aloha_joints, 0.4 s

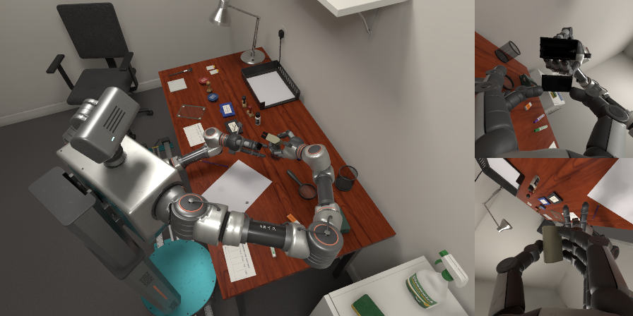R joints 70 66 -87 95 -34 43 -31, 590 -226 257, 25 85 -46, -82 -6 -56, 25, tips 0 -23 145, 23 15 146, 0 19 145, -23 18 146. L joints 18 -5 -28 80 -81 48 -121, 543 -159 217, 21 -97 15, -57 1 82, 39, tips 0 33 130, 23 -80 144, 0 -24 130, -23 -80 144. Torso joints 673. Base. Camera -122 -633 1203, 46 41 -79, 62 -79 -5
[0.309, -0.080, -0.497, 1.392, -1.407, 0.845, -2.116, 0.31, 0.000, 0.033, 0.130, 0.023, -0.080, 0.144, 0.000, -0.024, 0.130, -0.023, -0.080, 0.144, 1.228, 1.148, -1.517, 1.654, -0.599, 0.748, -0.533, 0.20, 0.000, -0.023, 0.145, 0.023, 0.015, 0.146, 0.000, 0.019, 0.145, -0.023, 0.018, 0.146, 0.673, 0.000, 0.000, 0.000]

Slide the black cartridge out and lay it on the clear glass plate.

[0.308, 0.067, -0.455, 1.511, -1.384, 0.894, -2.010, 0.20, 0.000, 0.021, 0.125, 0.023, -0.079, 0.145, 0.000, -0.005, 0.121, -0.023, -0.079, 0.145, 1.227, 1.148, -1.517, 1.654, -0.598, 0.749, -0.534, 0.08, 0.000, 0.004, 0.133, 0.023, 0.002, 0.140, 0.000, 0.003, 0.138, -0.023, 0.001, 0.139, 0.674, 0.000, 0.000, 0.000]
